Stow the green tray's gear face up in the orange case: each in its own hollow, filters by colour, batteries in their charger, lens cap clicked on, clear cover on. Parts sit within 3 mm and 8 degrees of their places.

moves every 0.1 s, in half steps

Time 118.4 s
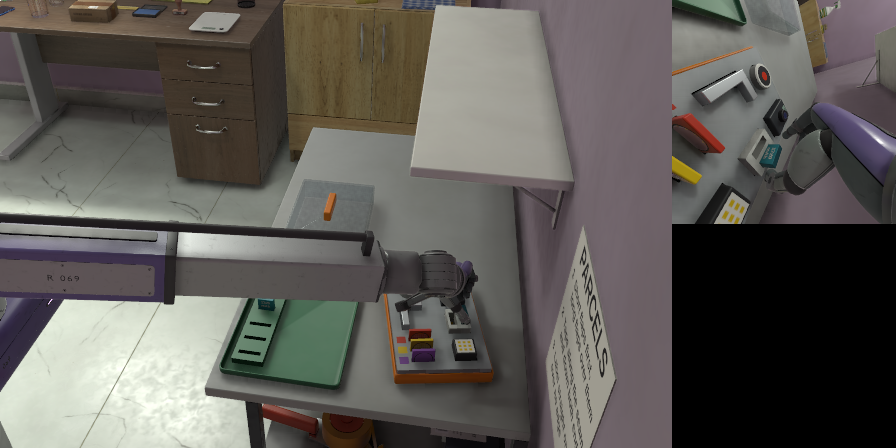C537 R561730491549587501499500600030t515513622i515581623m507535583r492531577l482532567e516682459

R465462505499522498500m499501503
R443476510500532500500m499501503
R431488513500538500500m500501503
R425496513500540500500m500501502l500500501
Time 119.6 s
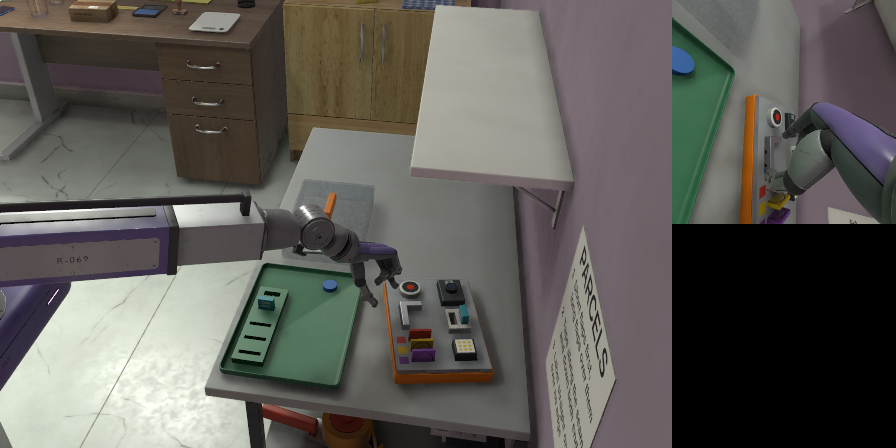C537 R521727498536587466569500573030t515514622i515581623m506536587r492532579l482532570e465677482

R425500513500542500500
R427500513498540501500
R429500512498540501500
R427498513500542500500
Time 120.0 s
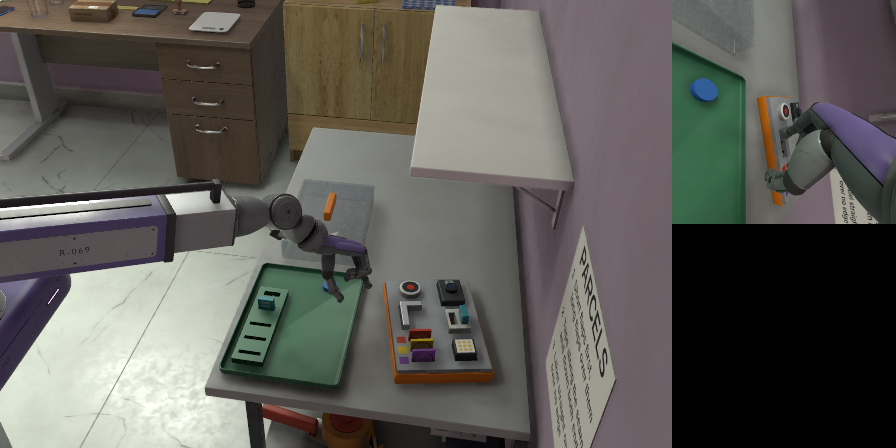C537 R507728500526587457586500551030t515514622i515581623m506536587r492532579l482532570e451677491

R429500512500542500500
R427500513500542500500
R429500512500542500500
R427500513500540500500
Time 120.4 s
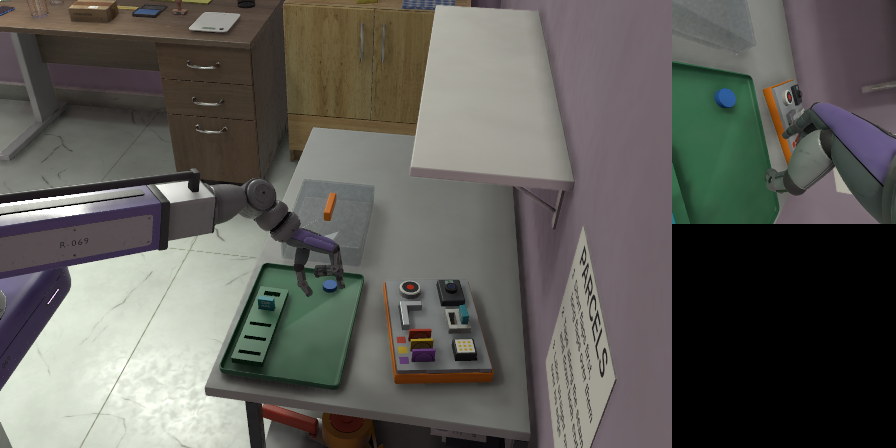C537 R492728502514587452597499525030t515514622i515581623m506536587r492532579l482532570e440677501

R427502513499540503500
R427502513499542503500
R428502510499542503500
R430502509501542502500
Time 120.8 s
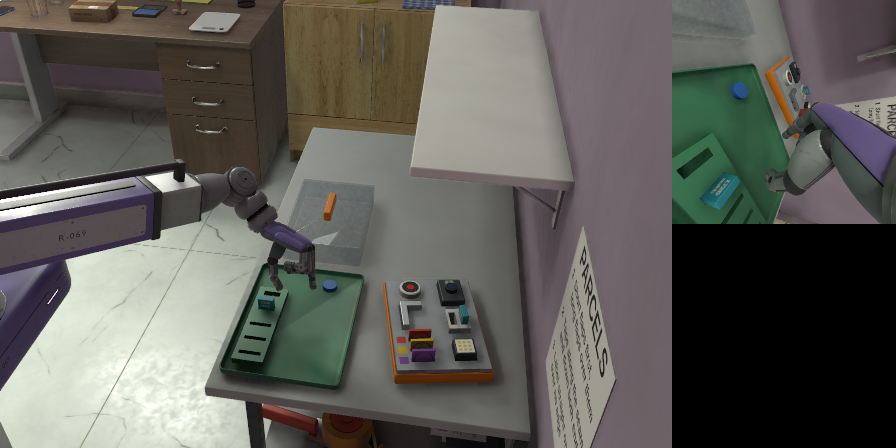C537 R478728505500587450600499498030t515514622i515581623m506536587r492532579l482532570e432678509

R432504510501538502500
R435510511499528503500
R442516508499518503500
R459524505
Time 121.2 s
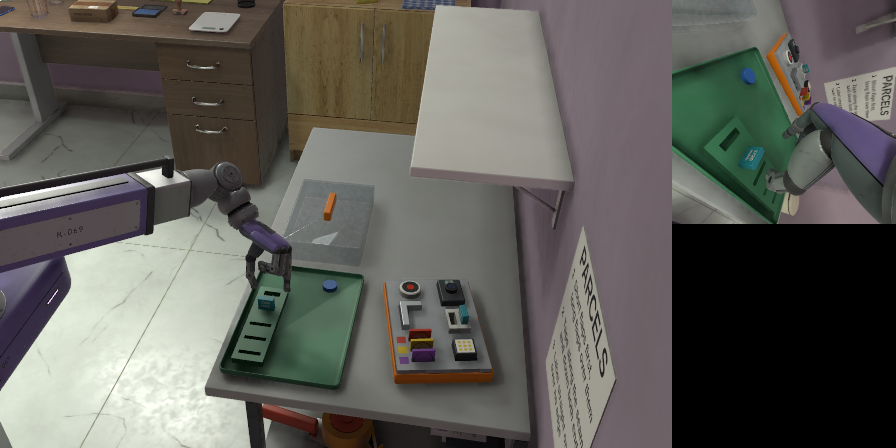C537 R466730506492587451598499482030t515514622i515581623m506536587r492532579l482532570e425679515

R479526503
R493518499
hold
hold
hold
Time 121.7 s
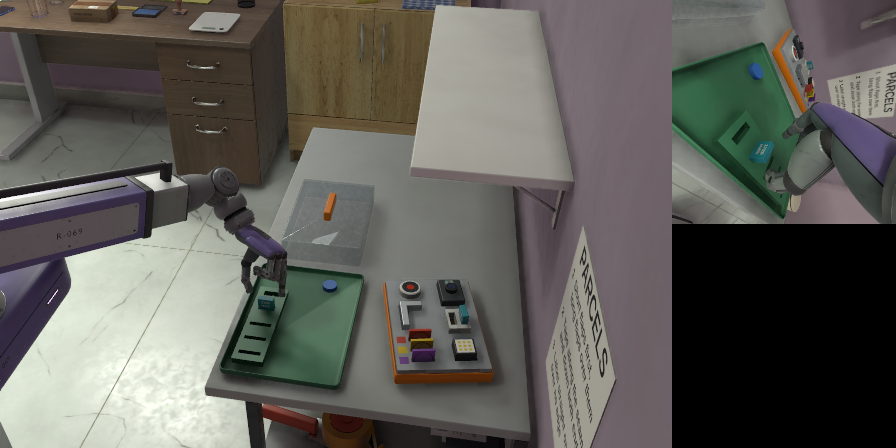C537 R464734507491587451598500481030t515514622i515581623m506536587r492532579l482532570e423682516

R500514500500504500500t500503500
R499528503500508500500t500504500i500499500
R499534503
R500526500500504500500i500499500
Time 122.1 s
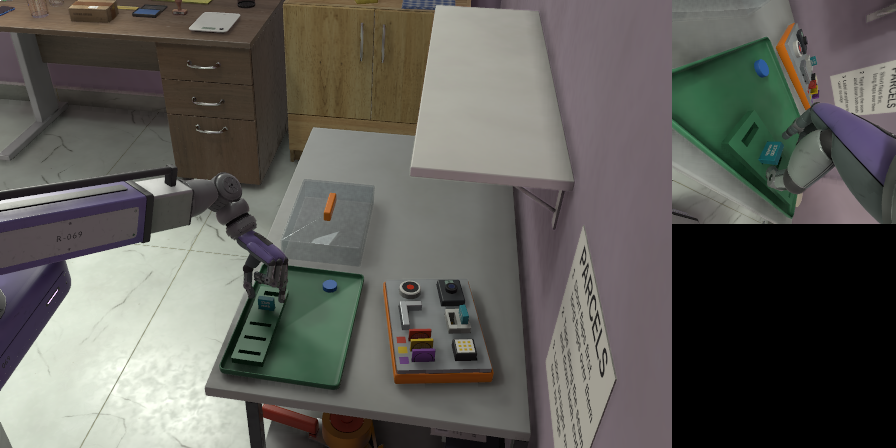C537 R464739507489587451597500477026t515517622i515580623m506536587r492532579l482532570e425686517

R499516498i500498500
Rt500501500i500498500
Rt500501500i500498500
R499498498t500502500i500498500
hold
Rt500502500
Rt500502500i500499500
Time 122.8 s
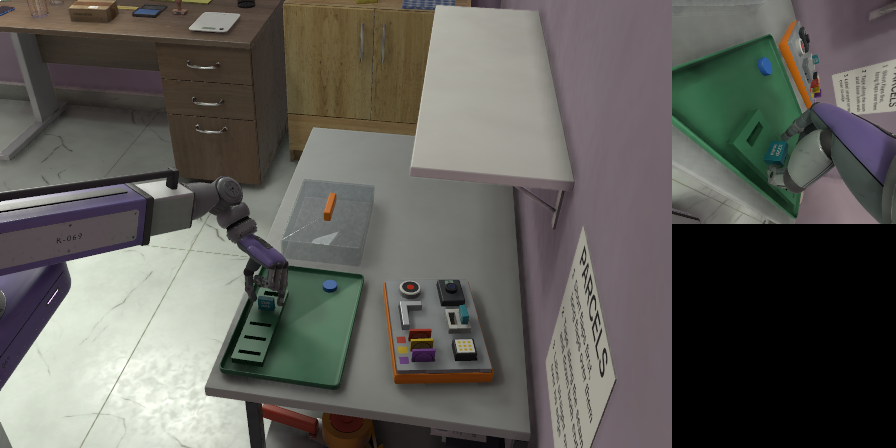C537 R464740507489587451597500477021t515520622i515577623m506536587r492532579l482532570e425687518

Rt500503500
Rt500503500
Rt500504500i500498500
Rt500504500i500495500
Rt500504500i500492500
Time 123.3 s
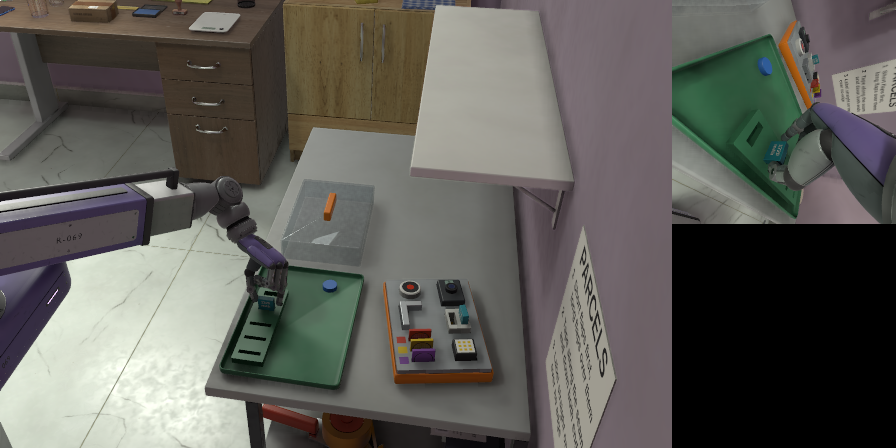C537 R464740507489587451597500477017t515524622i515575623m506536587r492532579l482532570e425687518

Rt500504500i500492500
Rt500504500i500492499
Rt500503499r500500499
Rt501511497i501488498m500499497r500499496l501499498
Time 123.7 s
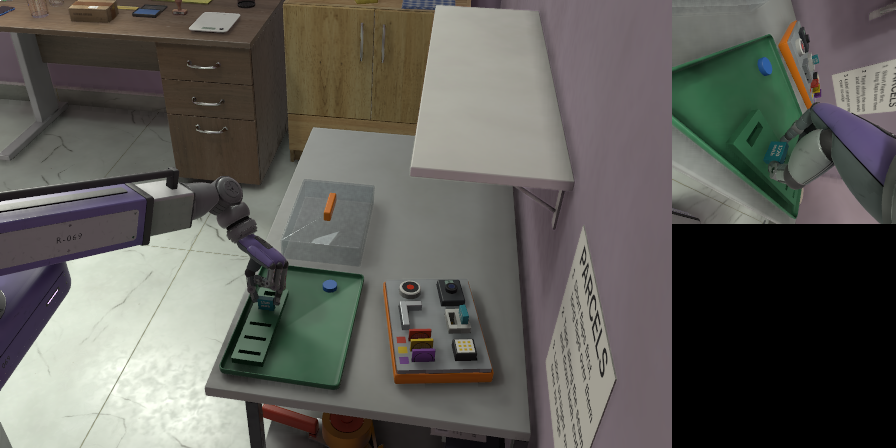C537 R464740507489587451597500477013t515525622i515569623m506536587r492532579l482532570e425687518

Rt502518494i503482497m500498496l501499496
Rt502520493i503481496m500498496r500499496
Rm500498496r500499496l502499496
Ri502480496m500498496r500499496l502500496
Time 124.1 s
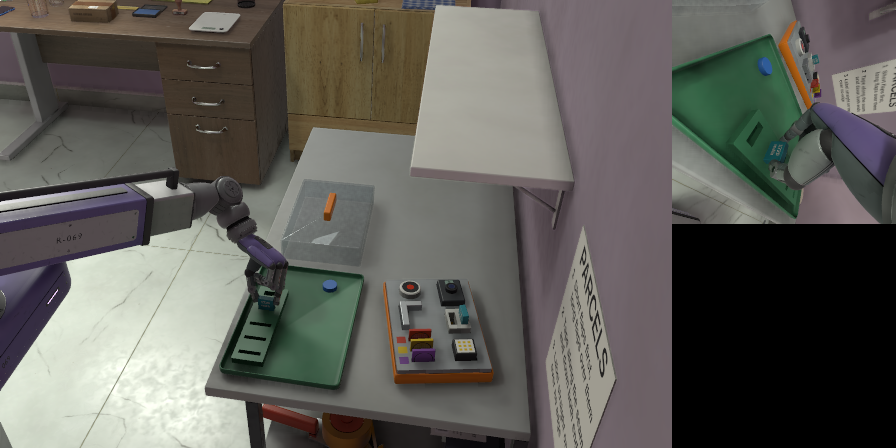C537 R464740507489587451597500477010t515526622i516569623m506534582r492530574l483531565e425687518

Rt501518494m500499496r500499496
Rm500499496r500499496l501499496
R499496498t502524492i503477494m501499496r500499496l500499496
R499480498t504534485i506467488m501499496r500499496
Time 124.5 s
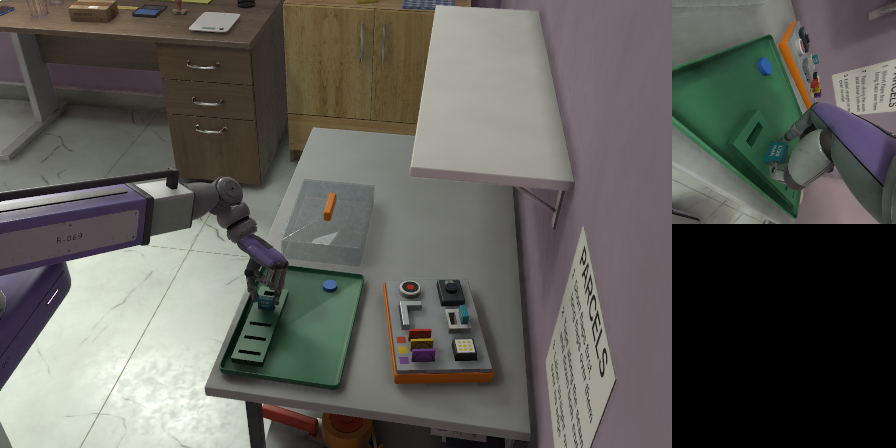C537 R464740507489587451597500477010t515525622i515567623m507533577r492529570l484530560e425687518

R504462498501496502500t504536484i506465487m500499496r500499496l500500498
R519458494500486500500t504537483i507464486m500499496r500499496l500501498
R537468490500474500500m500500496r500500496
R555478487500464500500
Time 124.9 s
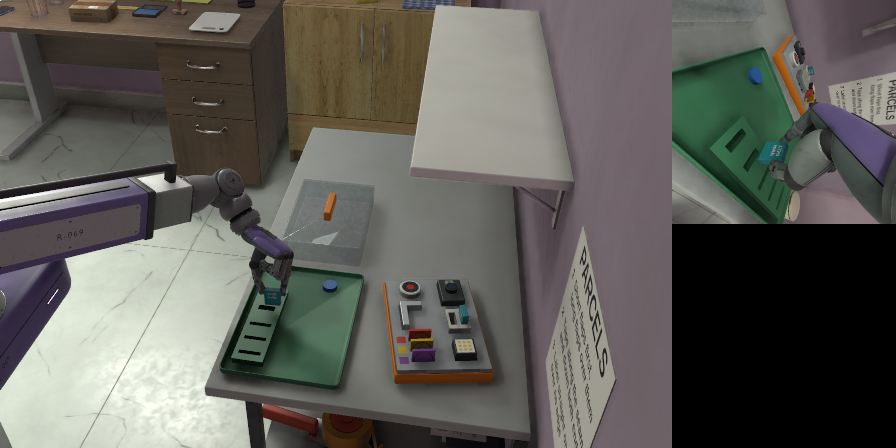C537 R467734507493586450599500485009t515526622i515567623m507532573r492528566l483531558e426682515

R564484487500460500500t504536484i507463486m500500497r500500497
R572488484500458500500
R572490484501458497500
R573490483501456497500
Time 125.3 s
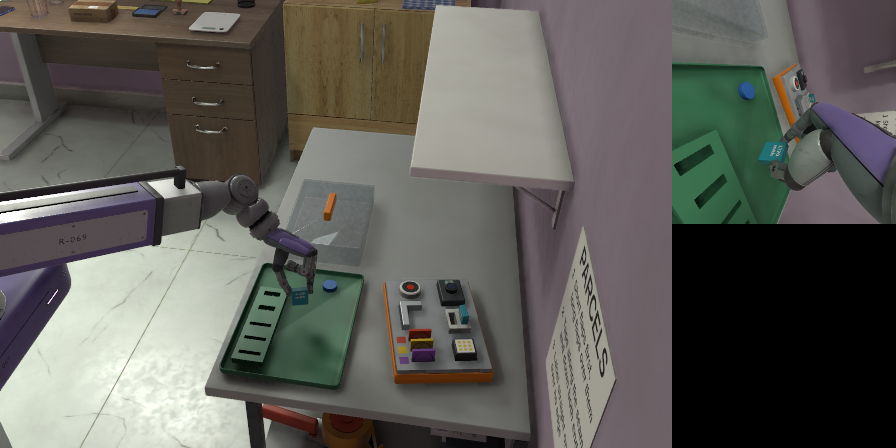C537 R483731504508586450599500516009t515526622i515568623m507532570r492528565l483531557e432680507

R572490484501456497500
R572490484502456499500
R572490484502458499500
R572490484502458499500
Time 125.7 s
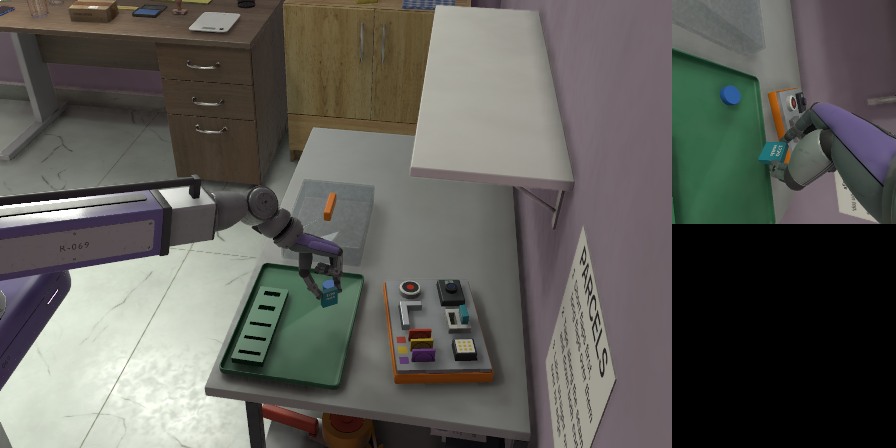C537 R498729501521587455590501543009t515526622i515568623m507532570r492528565l483531557e441678497

R572492484502458499500
R573492481502456499500
R573492481502456499500
R573490481501458497500
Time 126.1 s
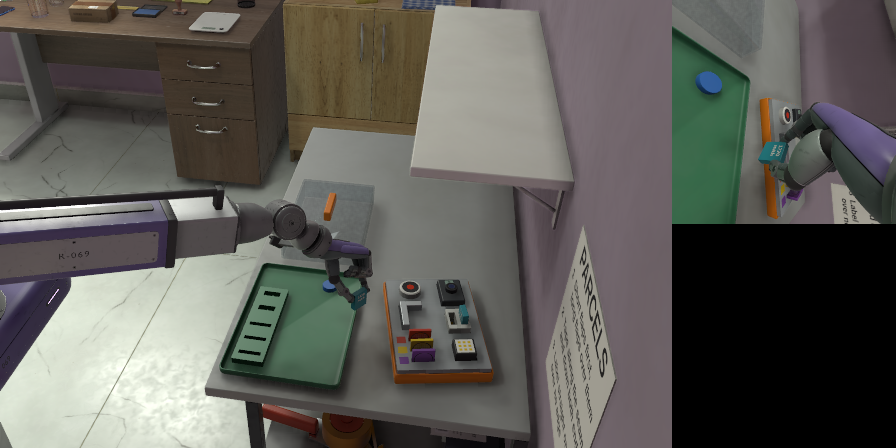C537 R512728498533587463574501568009t515526622i515568623m507532570r492528565l483531557e453677487

R573490483501458497500
R573490483500458500500
R573490481500456500500
R573490481500456500500
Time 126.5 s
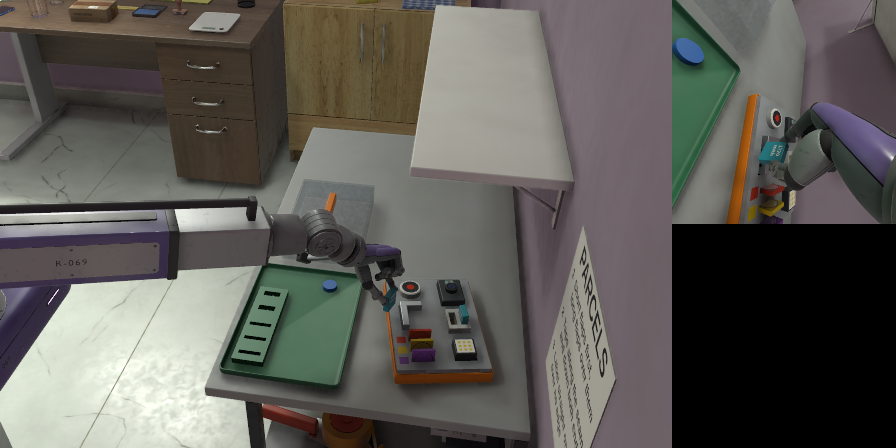C537 R525727496541587472555501583009t515526622i515568623m507532570r492528565l483531557e469676477

R573488481501456497500
R573488483501458497500
R573490481502458499500
R571492482500458500500
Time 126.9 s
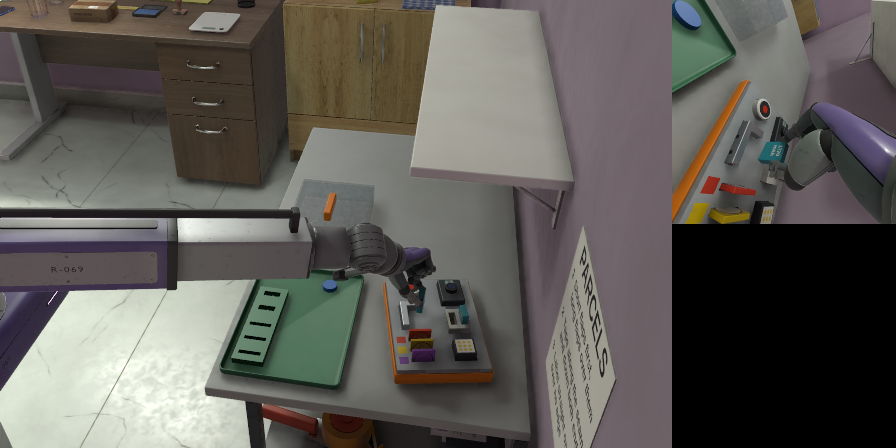C537 R542725493548587487525500597009t515526622i515568623m507532570r492528565l483531557e487676467

R569492483500460500500
R567496484502468499500
R559504485502480499500
R542514490
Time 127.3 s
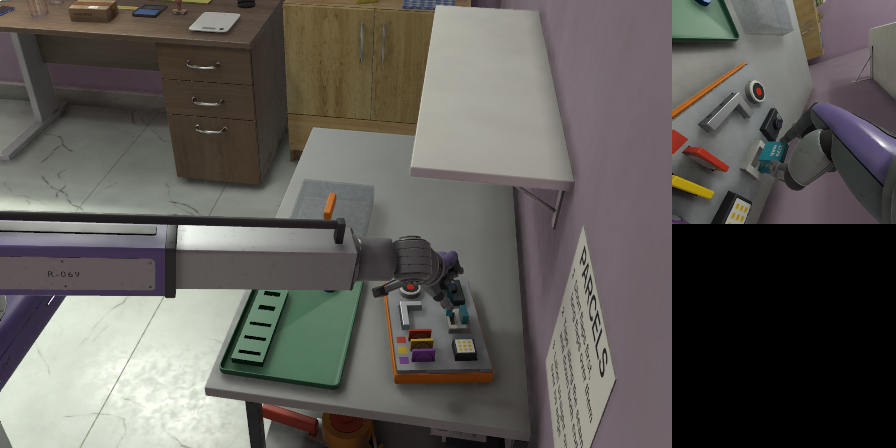C537 R554725490550587497507500600009t515526622i515568623m507532570r492528565l483531557e505676460

R521522493
R505516496
hold
hold
hold
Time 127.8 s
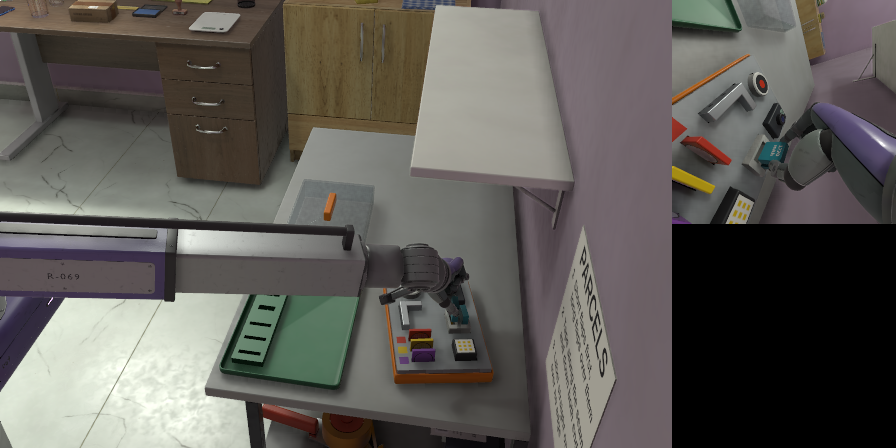C537 R557728490550587497506500600009t515526622i515568623m507532570r492528565l483531557e508679460

hold
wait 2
R497498499500496500500
R497500499498492501500
R497504497498492501500
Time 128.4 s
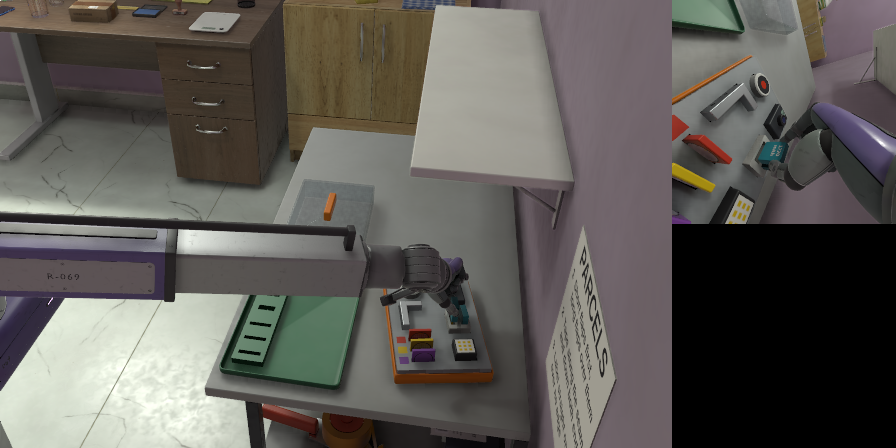C537 R557729490550587498503500600009t515526622i515568623m507532570r492528565l483531557e509679460

R497508497
R497510499
R497510499
R497508499
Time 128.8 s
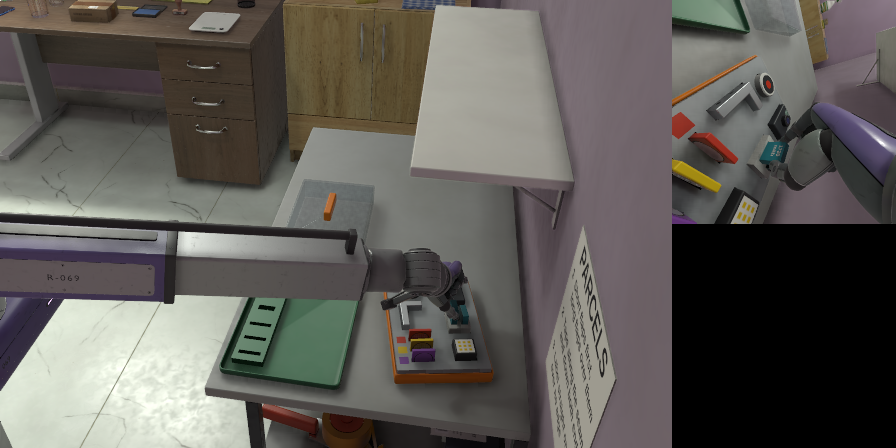C537 R556731490550587498502501600008t514526622i515568623m507532570r492528565l483531557e509681459

R499510498
R499512498
R499514498
R499514498
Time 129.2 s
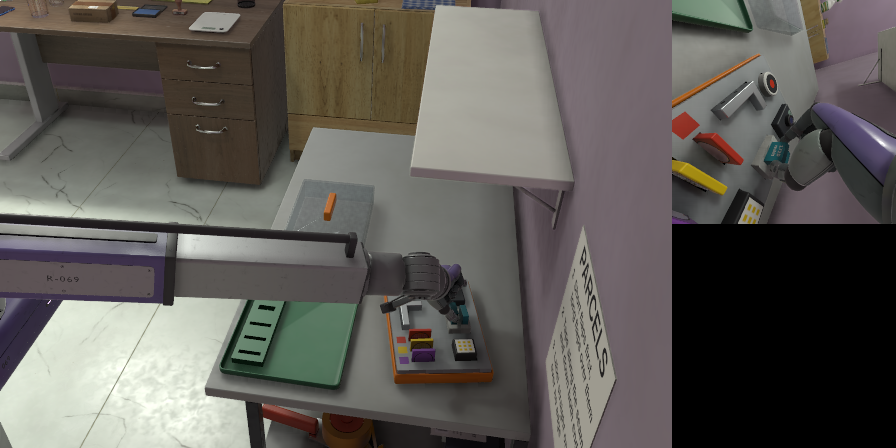C537 R556733490550587498502501600008t513526622i515568623m507532570r492528565l483531557e509683459

R499514498
R499514498
R499516498
R499514498
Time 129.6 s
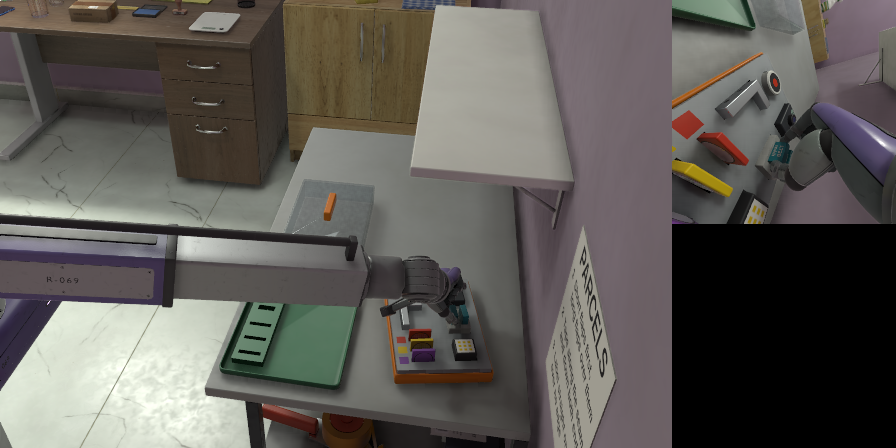C537 R556735490550587499502500600008t513526621i515568623m507532570r492528565l483531557e510684459

hold
hold
R500504500t505526490i504473492
R500498500t502508498i501492499r500500499
Rt500499500i500501500r500500501
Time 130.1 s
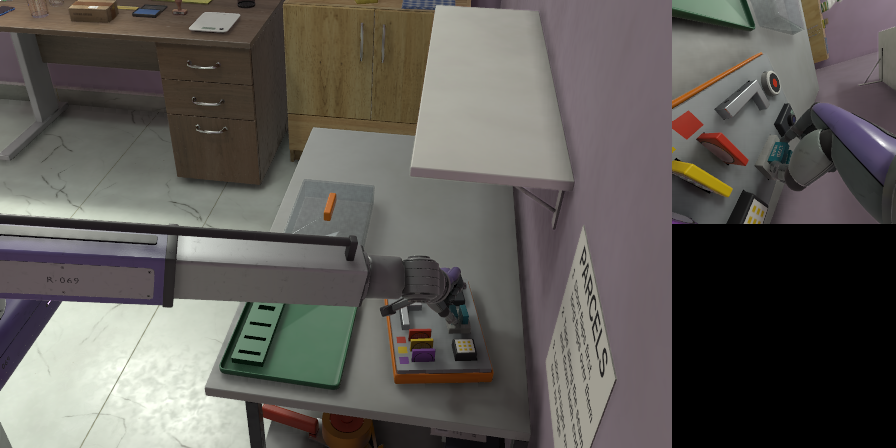C537 R556734490550587499502500600010t513525622i515569623m507532570r492528565l483531557e509684459

R499498498r499500500
Rt499500500i500501500r500500499
Rt500500499i500501500r500500499
Rt500498500i500503500
Rt501494500i500507500m500500505r500500503l500500502
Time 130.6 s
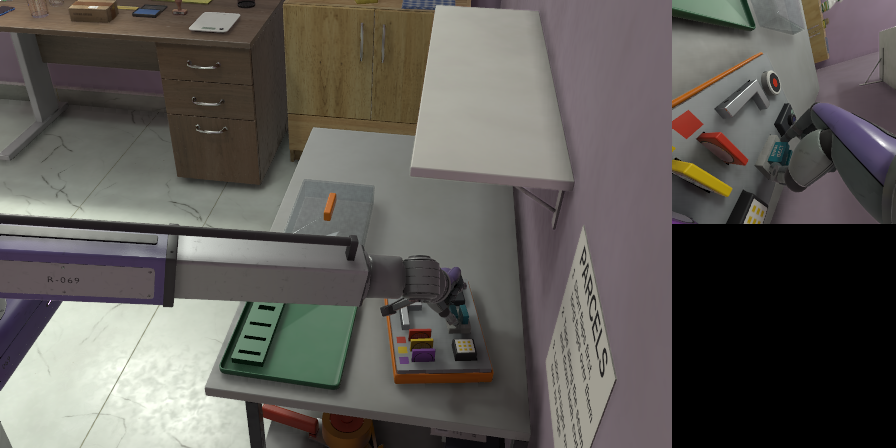C537 R556735490550587498502501600013t513523621i515571623m507532570r492528565l483531557e510684459

Rt501491500i500510500m499502510r499501506l499501505
Rt502492500m500502508l499500505
Rm500501505r499503507l500501509
R499494498m500501503r500502507l500501509
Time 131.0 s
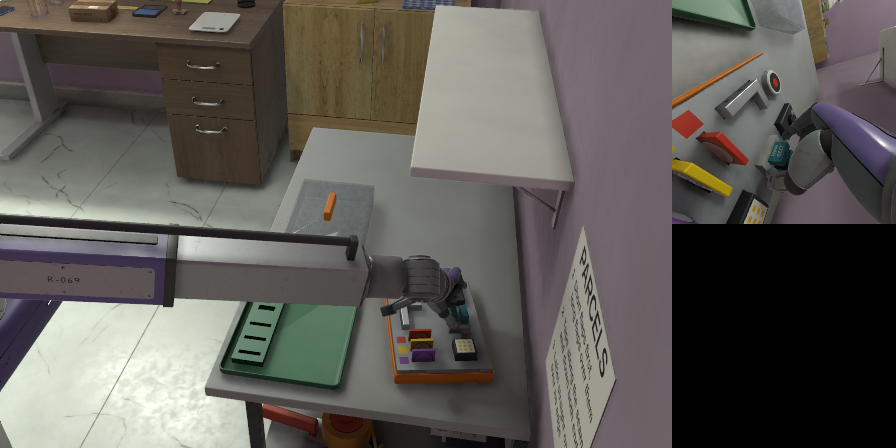C537 R556735490550587498502501600027t514515622i515580623m507533579r492529572l482531563e510684459

R499478498m500501503r500502505l500500506
R494462501501502502500m500501503r500501503l500500504
R477460512501510506500m500501503l500501502
R457470527501520513500m499501503l500501502
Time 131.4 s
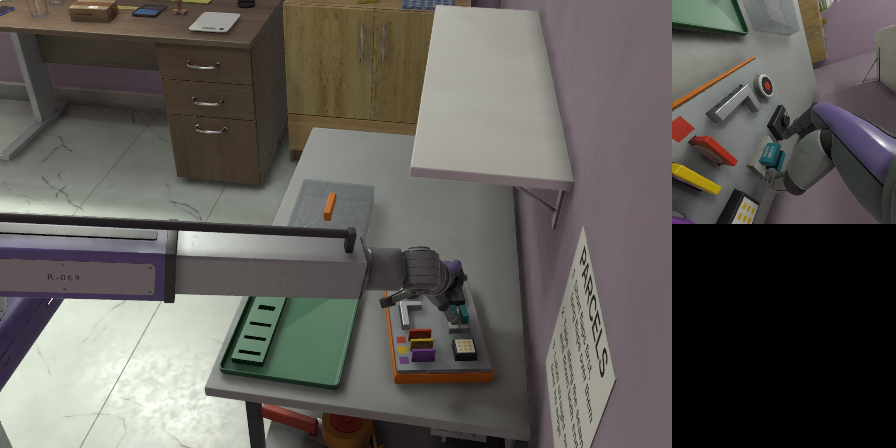C537 R555729491548588498504500600028t515514622i515581623m507534582r492531578l482532569e508679460

R436486539503528516500m499501503
R424498546504532520500m500501503
R419506549504534520500m500501503
R419510549505536522500m500501502
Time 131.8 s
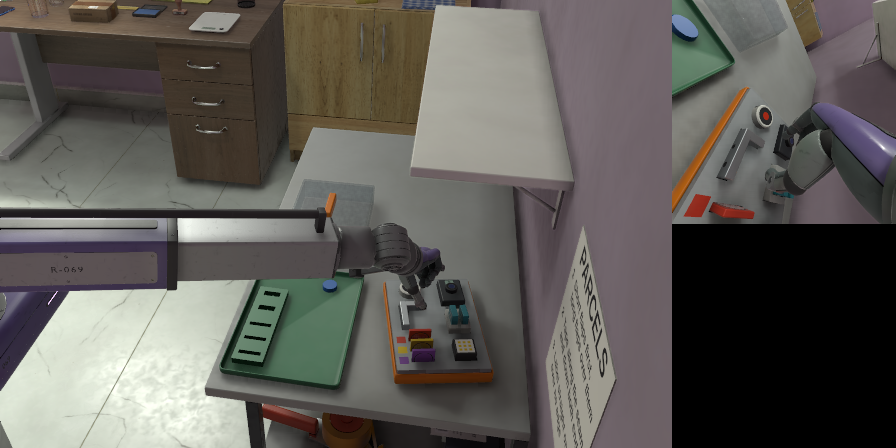C537 R541729499535593491525500597029t515514622i515581623m506535586r491532578l482532570e496677470

R419512549507536521500
R419512549509536520500
R419512549511534519500
R418510547511534519500
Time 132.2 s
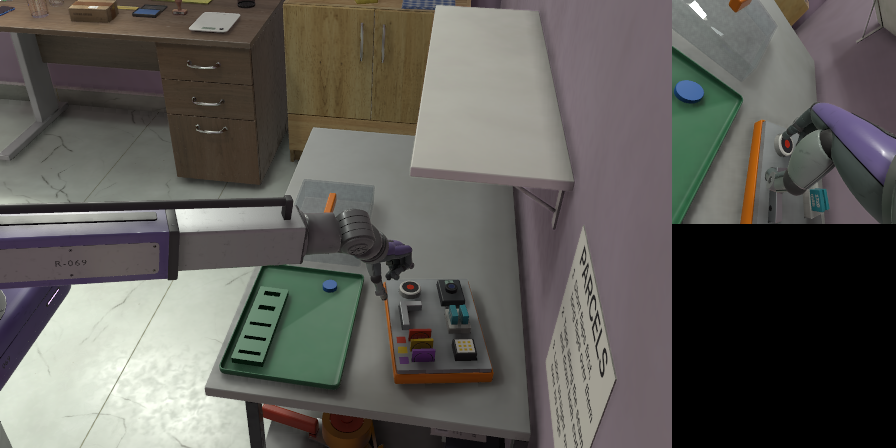C537 R525732509520597489547500588029t515514622i515581623m506536587r491532578l482532570e482678480

R418510547513536519500
R420510546513536519500
R422512545514534516500
R424514545515532515500
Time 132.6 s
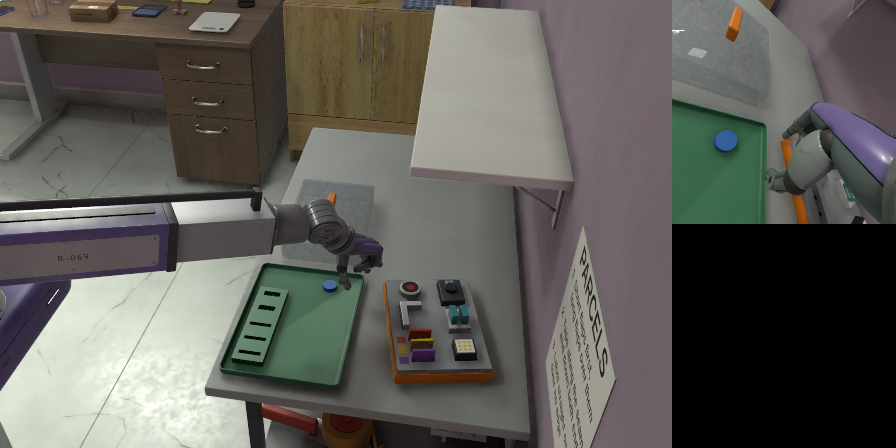C537 R509734518506600494567500574029t515514622i515581623m506536587r491532578l482532570e467679488

R430518540512524512500
R444522531508516508500
R462526519
R480528509
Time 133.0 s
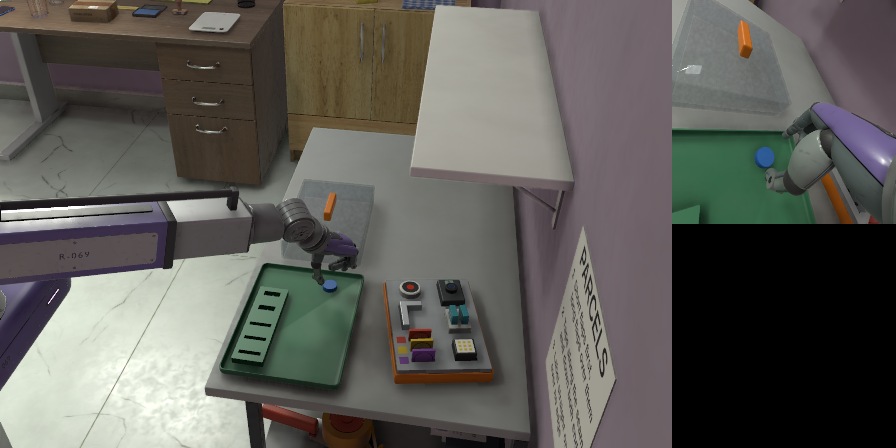C537 R498739525500600500576500565029t515514622i515581623m506536587r491532578l482532570e457683493

R493518503
hold
hold
hold
R497508499t500502500i500498500
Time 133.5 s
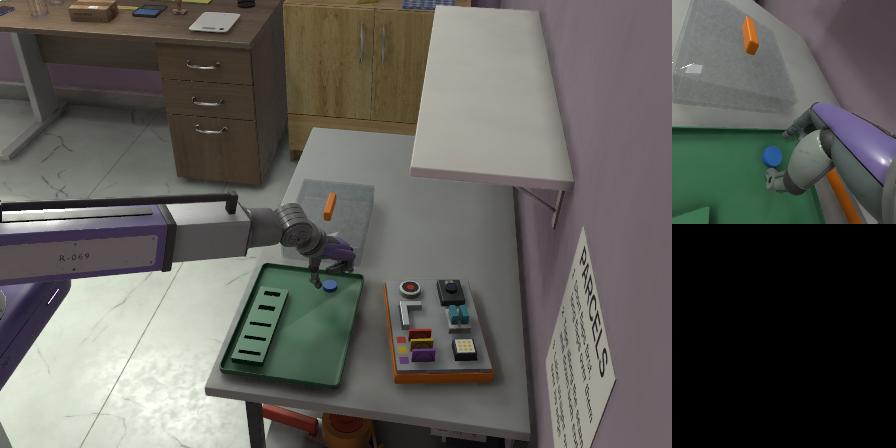C537 R497742526500600500576500565029t515514622i515581623m506536587r491532578l482532570e456685494

R498520501t500503500i500497500
R498524501t500503500i500497500
R498518501t500503500i500497500
R497508499i500497500
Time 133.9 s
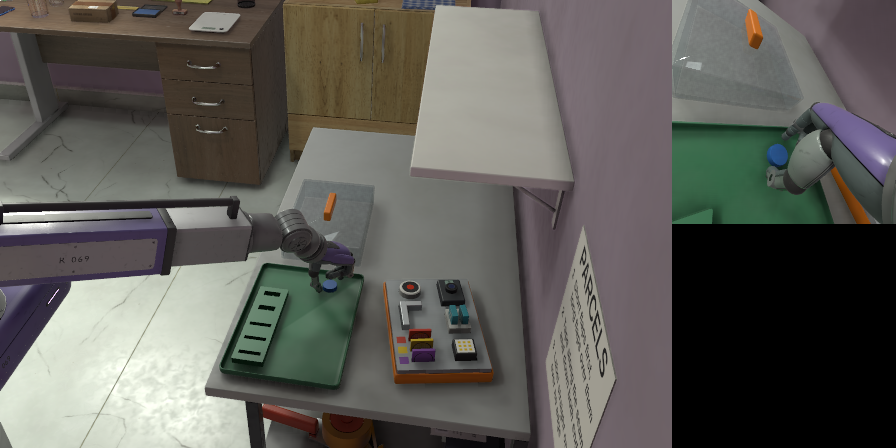C537 R497746526500600500576500565025t515517622i515578623m506536587r491532578l482532570e456688494

Ri500497500
Rt500502500i500495500
Rt500502500i500493500
Rt500503500i500493500
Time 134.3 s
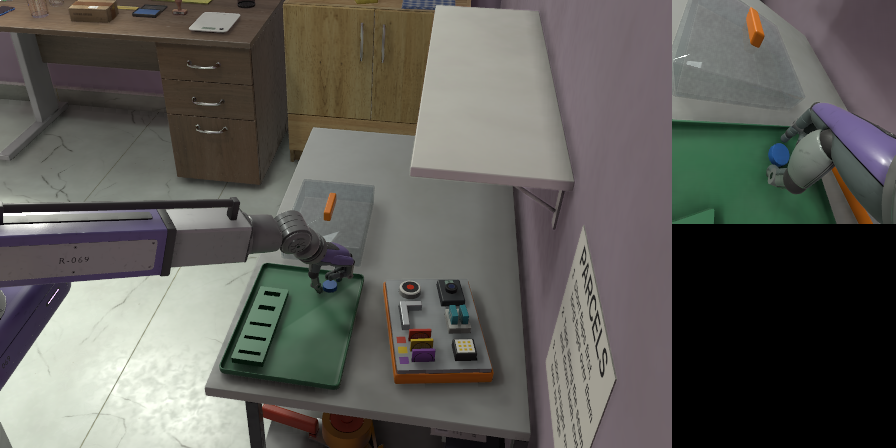C537 R496746526500600500576500565021t515518622i515574623m506536587r491532578l482532570e456689494

R499498498t500503500i500493499
Rt500504500i500493499
Rt500504500
Rt500499500i500502500
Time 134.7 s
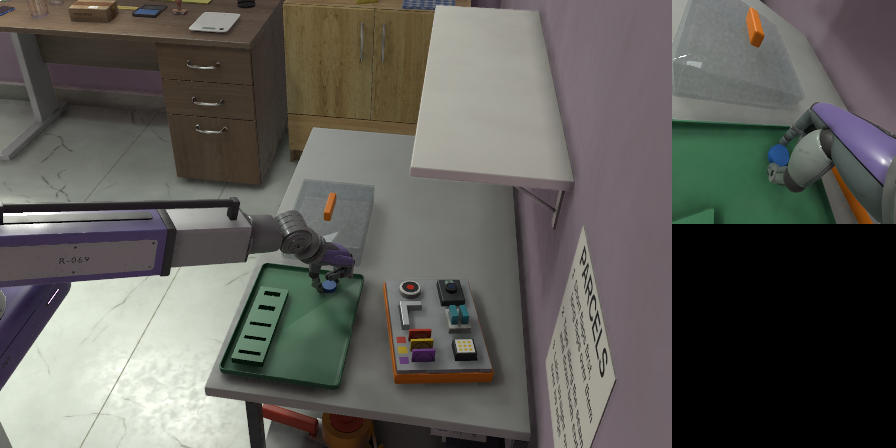C537 R497746526500600500576500565014t515521622i515566622m506536587r491532578l482532570e456689494

Rt501507499i501497500m500500499r500499498l501500500
Rt501514497i502489498m500498496r500499496l501499496
Rt502519495i503482496l502499496
Rt501517495m500498496r500499496l502499496
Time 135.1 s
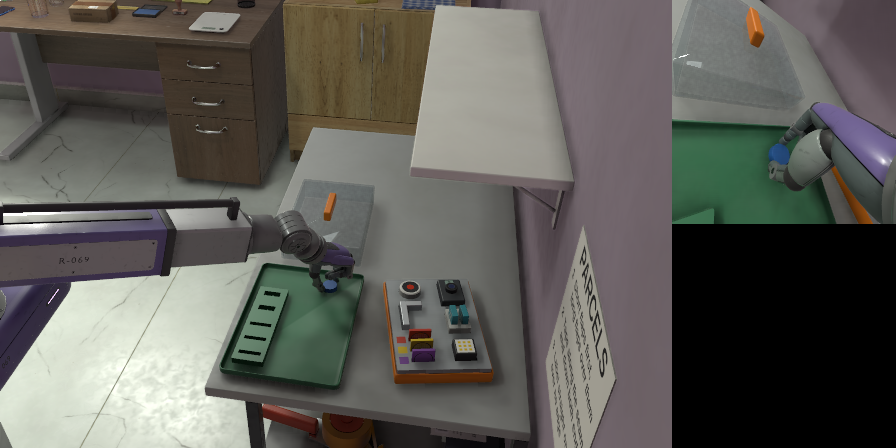C537 R497746526500600500576500565010t515524622i516565623m506535584r492531575l482531567e456689494

Rt501519495i502480495m500498496r500499496l502500496
Rm500498496r500499496l501499496
R505488498500504500500m500499496r500499496l501499496
R517470495500508500500t502520494i503482495m501499496r500499496l500499496
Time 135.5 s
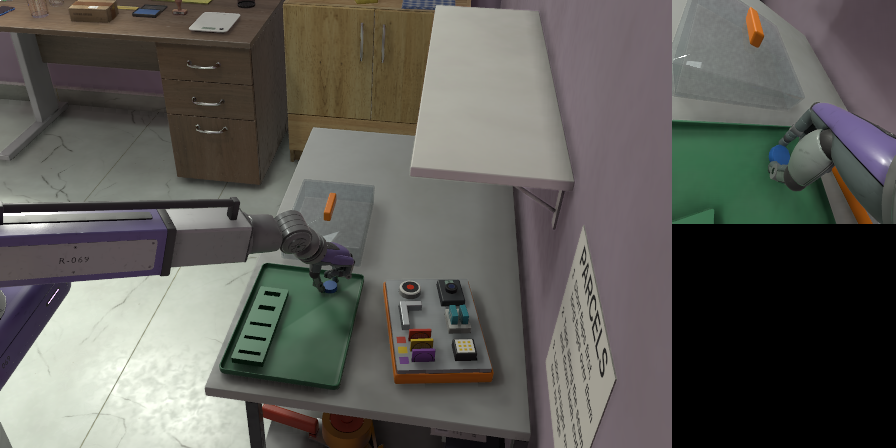C537 R497746526500600500576500565009t515523622i516563622m506533579r492530572l484530562e457688494

R541458489500514500500m501499496r500499496
R569458483500520500500t503521493m500499496r500499496l500500498
R592466477500526500500m500499496r500499496l500501498
R606468473500530500500
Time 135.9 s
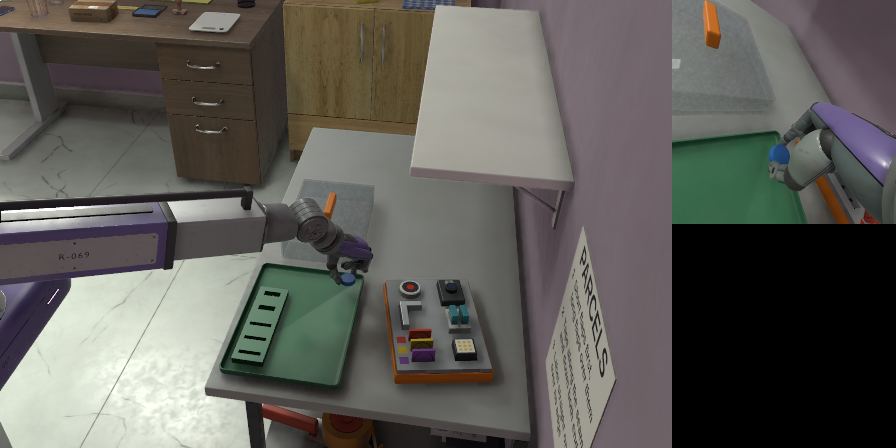C537 R509738523499600500584501555008t515524622i516565623m507532575r492528568l483530559e466682494

R610470471499532498500t502519494m500500497r500500496l500501499
R611470473501532497500
R611472473501532497500
R611472473499532498500m500501498r500501497l501500500
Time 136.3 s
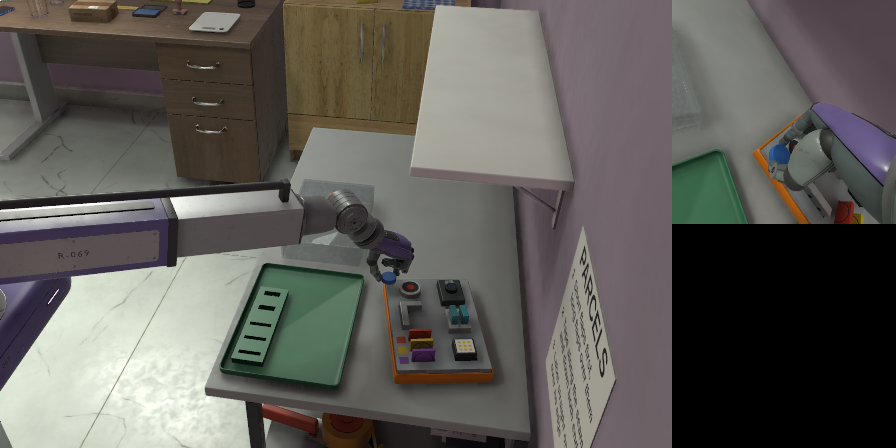C537 R531733518499600500593501536008t515525622i516565623m507532572r492528565l483531557e483678495

R611472473499532498500
R607474475499532498500
R597478477499526498500
R585486480499518498500
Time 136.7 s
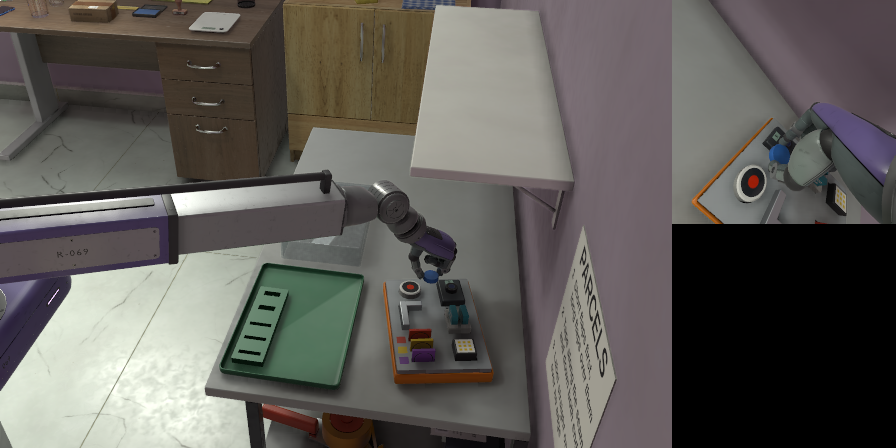C537 R552729513499600500599501516009t515525622i516565623m507533570r492529564l483531556e502675496

R560500482499510498500
R533516490
R512518497
R500510500
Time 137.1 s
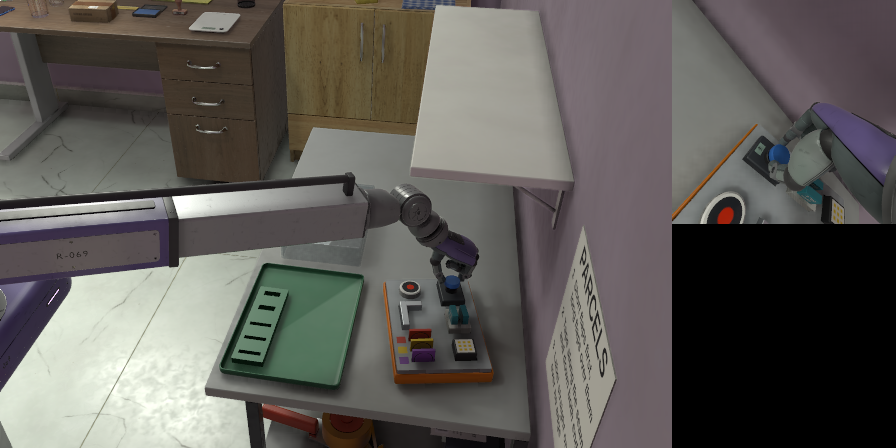C537 R561730511500600500599500511009t515525622i516565623m507533570r492529564l483531556e510677496

R497500499
hold
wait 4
R497498499
R498500501
